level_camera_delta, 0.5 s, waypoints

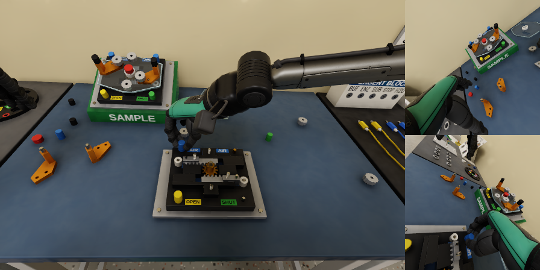R -27 322 314, -7 100 3, -84 -8 53, 8, tips 16 35 124, 23 59 125, 6 57 125, -10 43 56, -22 42 51. L -306 226 249, 0 100 0, 10 0 -100, 96, tips 15 12 123, 21 -106 124, 4 -106 125, -13 -107 122, -28 -104 102. Base. Head -16 32. Camera 380, 4 68 73, 100 -5 0

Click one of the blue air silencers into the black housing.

R500506500500500500492t500519492i499492497m500491496r500500500l501499501 L500500500t500500500m500500500 E499500
